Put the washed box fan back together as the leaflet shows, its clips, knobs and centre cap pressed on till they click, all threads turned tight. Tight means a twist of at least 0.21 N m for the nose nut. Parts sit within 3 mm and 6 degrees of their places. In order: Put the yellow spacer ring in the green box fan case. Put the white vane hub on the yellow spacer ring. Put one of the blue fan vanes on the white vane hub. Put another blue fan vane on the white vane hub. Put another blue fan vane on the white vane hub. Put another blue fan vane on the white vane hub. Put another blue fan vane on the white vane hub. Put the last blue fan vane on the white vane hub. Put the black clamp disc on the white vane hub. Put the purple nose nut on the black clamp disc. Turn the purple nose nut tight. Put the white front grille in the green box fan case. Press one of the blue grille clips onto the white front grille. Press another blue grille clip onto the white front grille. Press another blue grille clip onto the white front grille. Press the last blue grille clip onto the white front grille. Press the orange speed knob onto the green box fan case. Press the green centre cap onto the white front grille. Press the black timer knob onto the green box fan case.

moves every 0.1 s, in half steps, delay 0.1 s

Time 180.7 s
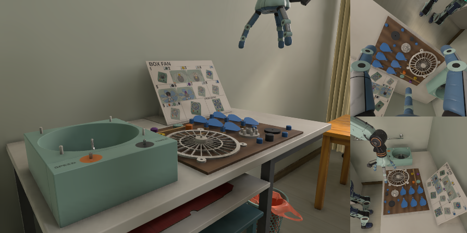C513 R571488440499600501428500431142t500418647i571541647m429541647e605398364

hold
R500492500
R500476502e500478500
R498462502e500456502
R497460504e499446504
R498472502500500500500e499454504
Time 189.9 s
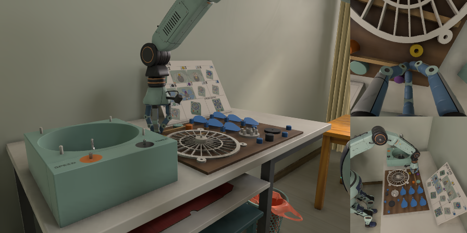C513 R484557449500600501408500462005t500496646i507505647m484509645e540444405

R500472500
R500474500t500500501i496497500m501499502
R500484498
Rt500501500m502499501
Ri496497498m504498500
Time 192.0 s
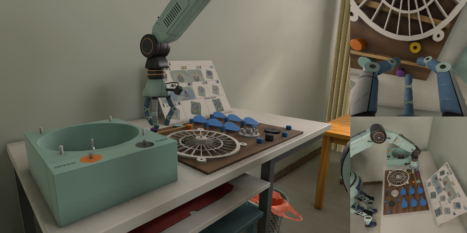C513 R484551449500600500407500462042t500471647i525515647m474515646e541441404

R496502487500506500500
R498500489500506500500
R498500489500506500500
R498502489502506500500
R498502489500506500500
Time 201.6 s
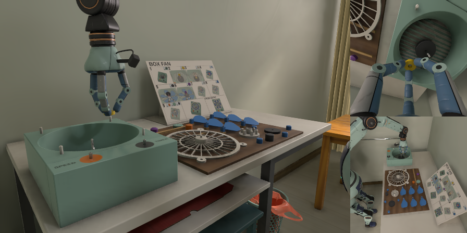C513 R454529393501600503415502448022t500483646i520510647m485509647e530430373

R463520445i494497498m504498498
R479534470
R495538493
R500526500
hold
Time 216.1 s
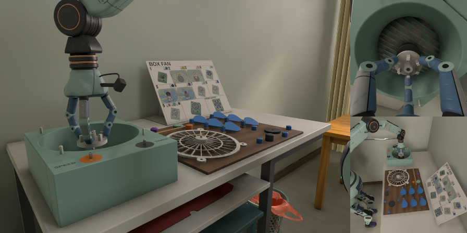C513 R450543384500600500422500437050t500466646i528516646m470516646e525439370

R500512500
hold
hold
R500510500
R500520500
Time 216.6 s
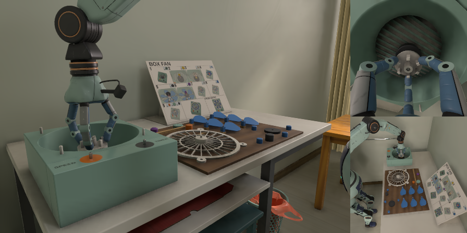C513 R449545384500600500422500437050t500466646i528516646m470516646e524440370

R500524500
R500520500
R500512500
hold
hold
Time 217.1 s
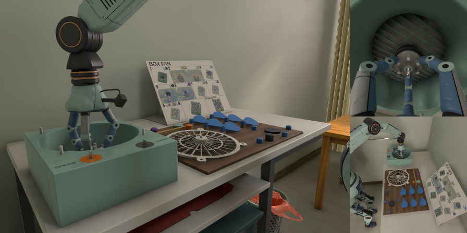C513 R450550384500600500422500437050t500466646i528516646m470516646e523443371

hold
Rt500504499i496497499m505497499
Rt500501500i499500500m501500500
Rt500498500i502501500m498501500
Rt500496500i503502500m496502500
Rt500494500i505503500m495503500
Rt500496500m497502500
Ri503502500
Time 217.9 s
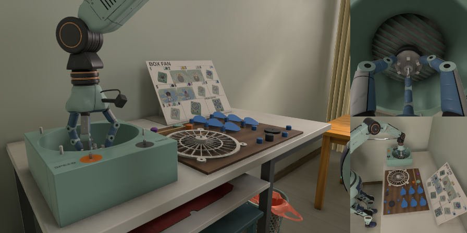C513 R450550384500600500422500437061t500461646i532519647m466519647e523443371

hold
Rm500501500
R500498500
hold
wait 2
R500474500
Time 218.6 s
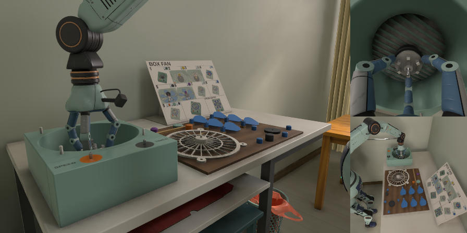C513 R450550384500600500422500437064t500460646i534520647m466520647e523443371

R500444500
R502412502
R511400508t500506500i495497500m505497500
R543428532503500496500t500512500i490494500m511494500
R577468560505500493500t500512500i490494500m511494500
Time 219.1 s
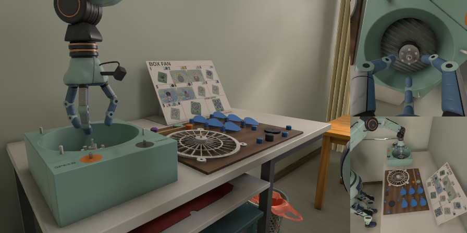C513 R451530386500600500422500437058t500464646i532519647m468519647e530429371

R593492573505500493500t500512500i490494500m511494500
R597502575503500492500t500503499i495497498m505497498
R597506573505500493500t500513495i483490492m517490492
R597506575506500491500t500503499i496498499m504497499
R597508575506500491500t500512495i486492493m515491493
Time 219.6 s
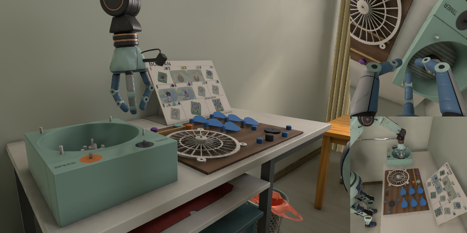C513 R477529406506600505422508437019t500481644i515509643m486508643e543417380

R597510575505500493500t500497503i505503504m495503504
R595512573505500493500t500505499i494496498m506496497
R595514573506500491500t500494504i508504505m491505505
R595516573508500491500
R595516573507500493500t500495502
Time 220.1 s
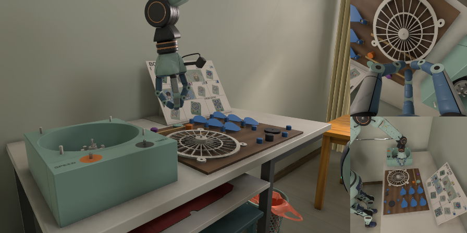C513 R504533427513599510423516438017t500482646i514508645m487508645e553412388

R595516573505500493500m497502501
R597516575505500493500
R597516575507500493500
R595514573507500493500
R593514573505500493500
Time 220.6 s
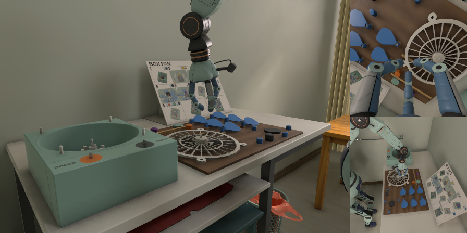C513 R531537448518597515424524439026t500479647i519510647m482511647e562412398

R595516575506500491500
R595516575508500491500
R591516572507500493500
R582518565505500495500
R568524554505500495500
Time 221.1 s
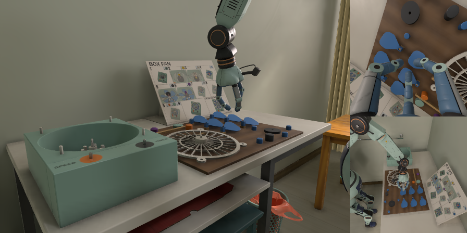C513 R557541468524595519426531440026t500479647i519510647m482511647e571415409

R539534531
R512538512
R500526502502500498500
hold
hold
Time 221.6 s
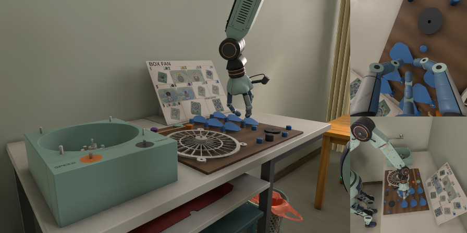C513 R564549474526594521427534441026t500479647i519510647m482511647e571420414

hold
R498514500
R498526498
R498528498
R498522498
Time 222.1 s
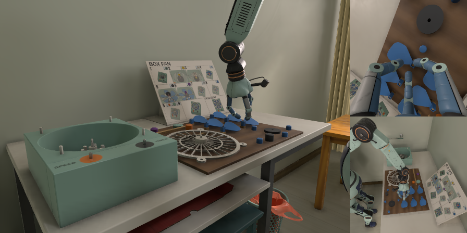C513 R564553474527594521427534441026t500479647i519510647m482511647e570423416

R500520500
R500516500
R500510500500502500500
hold
hold
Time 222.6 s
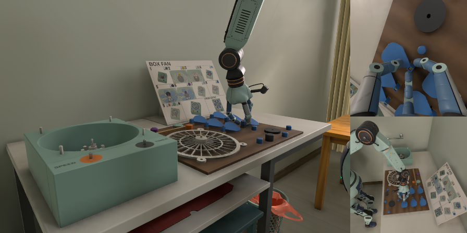C513 R564557474527594521426534442026t500479647i519510647m482511647e569425417

Rt500505500i496498500m504497500
hold
Rt500505500i495498500m505497500
Rt500505500i495498500m505498500
Rt500505500i495498500m505498500
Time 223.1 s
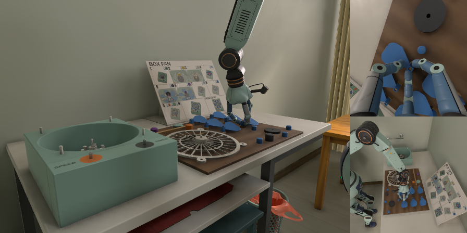C513 R564557474527594521426534442016t500484647i514508647m486508647e569425417

Rt500506500i495497500m501500500
Rt500506499i500500499
Rt500507499i500500499
Rt500508499
hold
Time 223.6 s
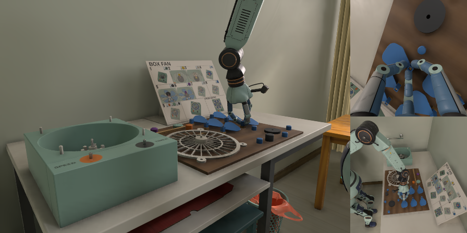C513 R564556474527594522426535442012t500489648i513508647m486508648e569425417

Rt500505497i496498498m506497497
Rt500509495i490494495m512493494
Rt500513492i485491491m517490490
Rt500514492i484491490m518490489
R498504500t500512493m518491489
R498496500t500511494
R498486500
